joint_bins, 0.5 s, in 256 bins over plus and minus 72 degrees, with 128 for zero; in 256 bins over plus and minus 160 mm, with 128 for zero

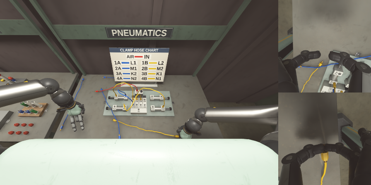R joints 63 64 -123 118 -46 -28 -40, 220 -313 34, -15 1 -99, -98 9 16, 0, tips 0 -10 128, 23 78 145, 0 7 130, -23 77 145. L joints 92 76 -122 118 -66 -10 -43, 345 405 164, -8 0 -100, 99 15 -8, 15, tips 0 17 129, 23 -103 129, 0 -16 131, -23 -100 131. Torso joints 924. Base. Head 0 57. Camera 124 1 817, 54 0 -84, 0 -100 0

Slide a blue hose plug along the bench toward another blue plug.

131 145 128 117 131 141 96 0 128 128 128 128 128 128 128 128 128 128 128 128 128 128 128 128 128 128 128 31 128 128 128 128 128 128 128 128 128 128 128 128 128 128 128 128 128 128
